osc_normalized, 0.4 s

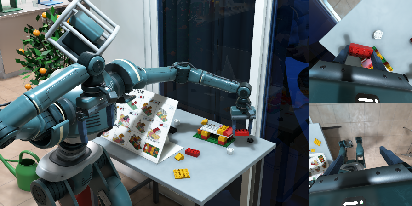R 279 -198 436, 0 0 -100, 1 -100 0, 110. L 424 624 93, 0 0 -100, -85 -52 -1, 62. Base. Camera 1009 -970 988, -51 76 -41, 83 55 -3

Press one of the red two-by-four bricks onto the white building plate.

[0.000, 0.000, 0.000, 0.000, 0.000, 0.000, -1.00, -0.368, 0.066, 0.172, -0.002, -0.001, 0.681, 0.05, 0.000, 0.000, 0.000]
